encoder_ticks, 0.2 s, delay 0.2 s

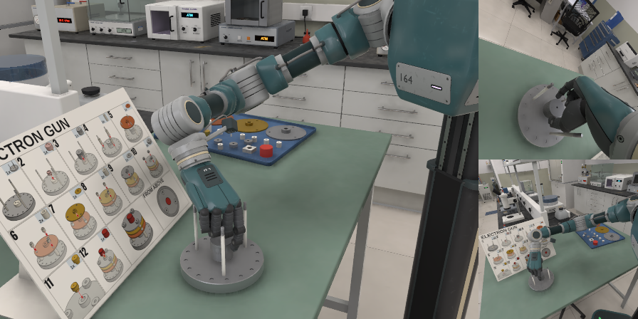R joints 57 27 -61 82 91 -76 -59, 531 6 63, 0 1 -100, -20 98 1, 28, tips 13 17 125, 18 76 126, 7 45 69, -10 42 62, -21 41 56. Torso joints 752. Base. Camera 805 635 523, -40 -82 -41, -90 44 -1
2697,2359,1356,2976,3083,1181,1376,28,13,17,125,18,76,126,7,45,69,-10,42,62,-21,41,56,752,0,0,2048

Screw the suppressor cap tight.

2697,2359,1356,2976,3082,1181,1376,7,1,34,124,32,59,124,7,45,68,-10,42,62,-22,41,56,752,0,0,2048
